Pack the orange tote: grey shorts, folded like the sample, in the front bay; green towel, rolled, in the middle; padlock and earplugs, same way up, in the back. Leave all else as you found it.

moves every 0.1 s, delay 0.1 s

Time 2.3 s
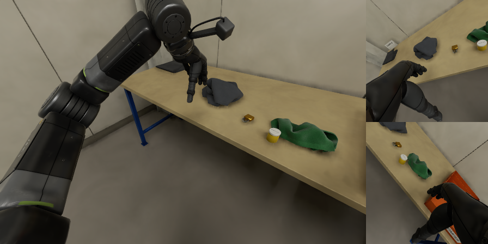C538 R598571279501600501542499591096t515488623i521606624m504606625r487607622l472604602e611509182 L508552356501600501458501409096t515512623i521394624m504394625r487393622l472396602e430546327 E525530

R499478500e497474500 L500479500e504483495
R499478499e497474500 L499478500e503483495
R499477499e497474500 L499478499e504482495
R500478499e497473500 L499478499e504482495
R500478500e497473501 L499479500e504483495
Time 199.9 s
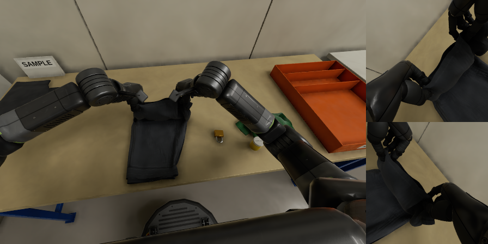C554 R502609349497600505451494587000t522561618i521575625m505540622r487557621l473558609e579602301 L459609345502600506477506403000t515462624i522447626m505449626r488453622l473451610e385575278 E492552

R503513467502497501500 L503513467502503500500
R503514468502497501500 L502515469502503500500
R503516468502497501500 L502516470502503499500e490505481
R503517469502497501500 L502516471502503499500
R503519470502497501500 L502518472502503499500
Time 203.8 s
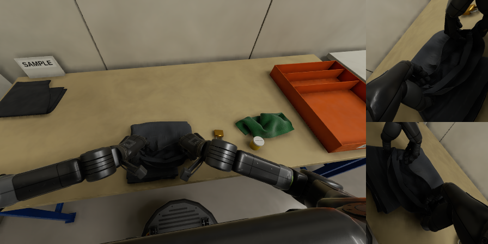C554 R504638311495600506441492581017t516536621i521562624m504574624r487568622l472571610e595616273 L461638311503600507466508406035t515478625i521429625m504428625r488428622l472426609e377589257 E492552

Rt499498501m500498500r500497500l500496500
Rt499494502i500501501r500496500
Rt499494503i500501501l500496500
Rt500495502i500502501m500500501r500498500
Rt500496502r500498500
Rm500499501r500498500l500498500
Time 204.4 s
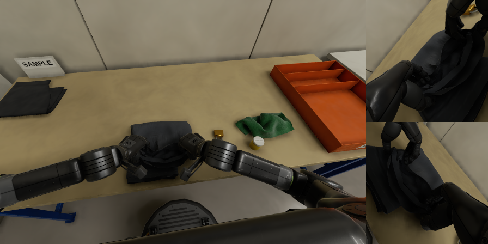C554 R504638311495600506441492581019t515533623i521561625m504572625r487564622l472565610e595616273 L461638311503600507466508406035t515478625i521429625m504428625r488428622l472426609e377589257 E492552

R501499498499500499500 L501500497498500501500
R501499494497500498500t500499500 L501500493497500501500e500497504
R502500488495500496500r500499500 L502499487495500502500
R502500484494500495500 L501499483493500502500
R503497482493500495500 L501497481492501503500
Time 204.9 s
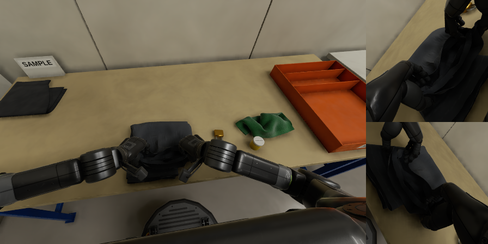C554 R505638308499600501441498581021t515530624i521562625m504570625r487562622l472563610e594616273 L461638307501600502466502406035t515478625i521429625m504428625r488428622l472426609e377588258 E492552

R503494484493500494500 L498495481491500503500
R505488489494500495500 L498488486493500503500
R505481496496500497500 L497481493495500502500
R506476500498500499500t500496501i500505501m500497500r500505500l500505500 L496475498
R508475502t500492501i500509501m500501500r500509500l501509500 L494475500
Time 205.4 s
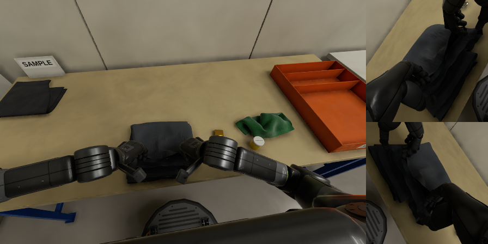C554 R507633302506599492442510581021t515530624i521562625m504570625r487561622l472564610e589617277 L460633300496599491466490406035t515478625i521429625m504428625r488428622l472426609e377586260 E492552

R509475505r500510500l501509500 L493475502
R509477508t500495500i500505500l500506500 L492477504499499500500
R509479511500501500500 L491479507
R509481514500502500500 L490481510500499500500
R509482516500502500500e506484517 L490482512501498500500
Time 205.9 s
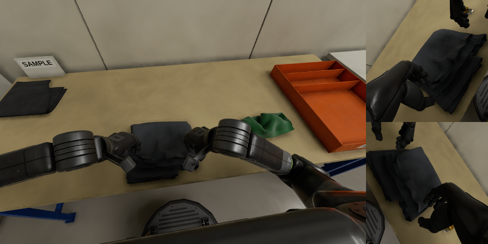C554 R512621305506599492442510581034t515523625i521571626m504571626r487572622l472573610e589613283 L456621302496599490467489406035t515478625i521429625m504428625r488428622l472426609e374579261 E492552

R509483518500502500500e511478519 L490483514
R509486520500502500500e511480516 L490485516500498500500
R508487521500502500500e507486510 L490487517500497500500
R508489521501502500500 L490489517501497500500
R508489522501503500500 L490489518
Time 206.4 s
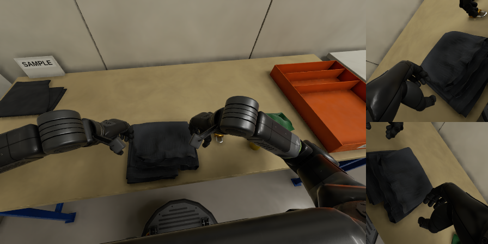C554 R516614315506599491445510583034t515522625i521571626m504571626r487572622l472573610e592605291 L451614309497599490471490405035t515478625i521429625m504428625r488428622l472426609e372574260 E492552

R508491523501503501500 L490491518501498500500
R507492523501502501500 L490492519501497500500
R507493522501502501500 L490494518501497500500
R507495520501502501500 L491494517501498500500e499494502
R506496517501502500500 L493496514501499500500
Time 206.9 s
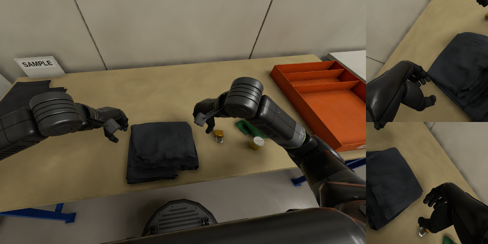C554 R519610326504600493449509585034t515522625i521571626m504571626r487572622l472573610e594602293 L446610319498600492475491404035t515478625i521429625m504428625r488428622l472426609e372571261 E492552

R504497512501501500500 L495497510501499500500
R502498507 L497498505
R502499502 L499498502
hold
hold
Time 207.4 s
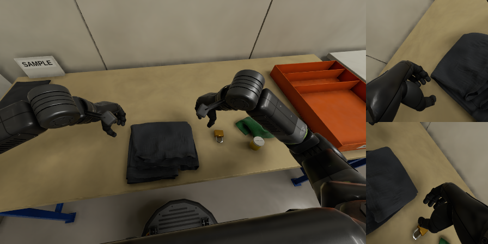C554 R521609331504600493450508586034t515522625i521571626m504571626r487572622l472573610e595600294 L444609323498600493476492403035t515478625i521429625m504428625r488428622l472426609e372570261 E492552

hold
hold
hold
R500499498
L501499498
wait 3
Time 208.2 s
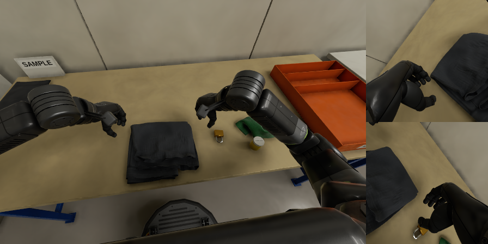C554 R521609331504600493450508586034t515522625i521571626m504571626r487572622l472573610e595600293 L444609322498600493476492403035t515478625i521429625m504428625r488428622l472426609e372570261 E492552

R497500502500502500500t500496500i500503500m500503500r500503500l500504500 L501500503t500504500i500496500m500496500r500496500l500496500
R494501505500503500500t500491500i500509500m500509500r500509500l500509500 L502501507500499500500t500510500i500490500m500490500r500490500l500491500
R490502509500504500500t500486500i500514500m500514500r500513500l500514500 L504502511499498500500t500515500i500485500m500485500r500487500l500486500
R487504512499504500500t500483500i500517500m500517500r500517500l500515498 L505503514499498500500t500516500i500484500m500484500r500486500l500486499
R484505514499505500500 L506505517499498500500r500489499
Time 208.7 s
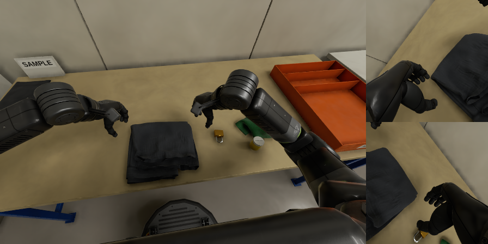C554 R518610333504600493453508588055t515512625i521582626m504582626r487582622l472586610e592601295 L445610326498600492477492403058t515489625i521417626m504417625r488417622l472414609e373571263 E492552

R483507514499505500500l501505498 L506507518499498500500l500496499
R484508514499506499500 L506508518499498500500l500498499
R484509514499506499500 L506510517499498500500
R484511513500505500500 L505511516499498500500
R485513512500504500500 L505512515499498500500
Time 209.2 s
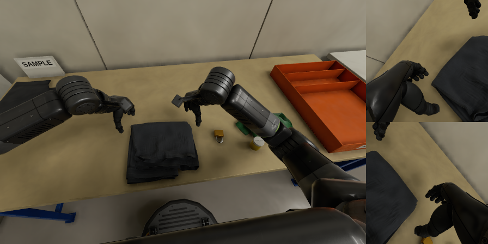C554 R509614341504599490462511592074t515502625i521591626m504591626r487592622l473591608e582602300 L448615335498599489481489402074t515497625i521409626m504409625r488408621l473409609e378574270 E492552

R486514511500503500500 L506514514
R487515510499503500500 L506516513500499501500
R488517508 L505517511
R490519507 L504519509499499500500
R492521505500500500500 L503521507
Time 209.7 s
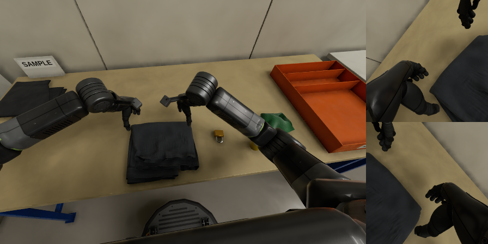C554 R502623346504599488467512593074t515502625i521591626m504591626r487592622l473591608e575604301 L450623341498599488483488402074t515498625i521409626m504409625r488408621l473409609e384578275 E492552

R493521504 L503521506e506506503
R493522503499500500500 L503521506
R494522503 L503522505500500500500
R496521502 L502521503
R498519501 L501519501
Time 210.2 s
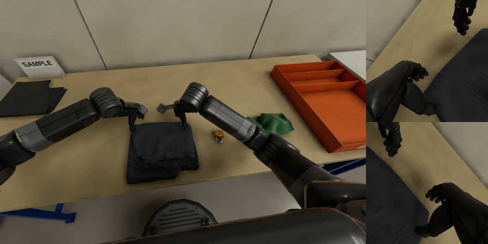C554 R499634349504599487467514593074t515502625i521591626m504591626r487592622l473591608e572608299 L451635345498599487483487402074t515498625i521409626m504409625r488408621l473409609e387582276 E492552

R499515500 L501515500500500501500
R500511499 L501511500
R500505499
L501501499
hold
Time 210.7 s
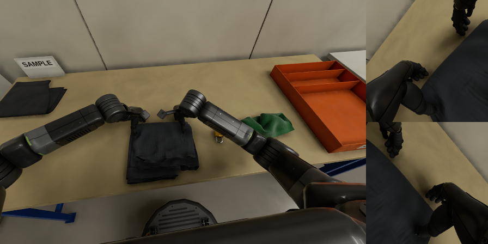C554 R498641349504599487467514593074t515502625i521591626m504591626r487592622l473591608e572610296 L452641345498599487483486402074t515498625i521409626m504409625r488408621l473409609e388585276 E492552

hold
L500499499
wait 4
R501500499
R501501499 L501501499
R501502499 L501502499
R501503499 L501503499
R501504498 L500503499
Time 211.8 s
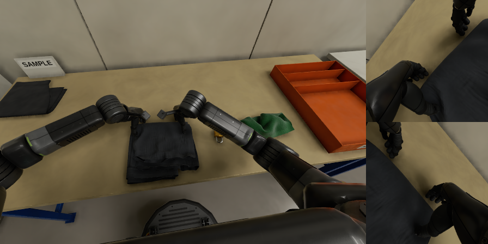C554 R498641349504599487467513593074t515502625i521591626m504591626r487592622l473591608e572610296 L452642345498599487483486402074t515498625i521409626m504409625r488408621l473409609e388586276 E492552

R501504498 L500503498
R501503499 L500503498
R501504499
R501504498499500499500
L500504499
